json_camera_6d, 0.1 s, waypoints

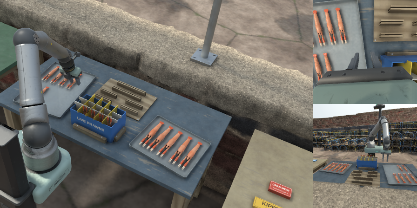R -459 -125 1946, 7 56 83, 92 29 -27, 36. Base. Camera 1401, 11 -74 -67
{"arm": {"position": [-0.459, -0.125, 1.946], "rotation": [0.392, -0.776, 0.494, 0.917, 0.292, -0.270], "gripper": 0.036}, "base": [0.000, 0.000, 0.000]}

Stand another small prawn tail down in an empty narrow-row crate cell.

{"arm": {"position": [-0.482, -0.135, 1.988], "rotation": [0.369, -0.885, 0.284, 0.914, 0.290, -0.284], "gripper": 0.036}, "base": [0.000, 0.000, 0.000]}
